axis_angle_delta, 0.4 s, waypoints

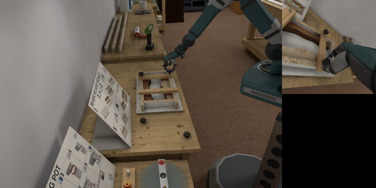R 607 138 75, 2 -6 -100, 95 31 0, 13, tips 15 28 125, 16 67 125, 7 45 62. Base. Camera -182 1160 732, 61 -58 -54, -72 -69 -7

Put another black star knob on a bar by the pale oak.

position: 0.0 0.0 -0.9; rotation: 0.20 -0.97 -0.13 0.1; gripper: 0.0; thumb: 0.1 1.3 -0.4; index: 0.1 -1.3 -0.4; middle: 0.0 0.0 0.1
base: 0.1 0.0 0.0
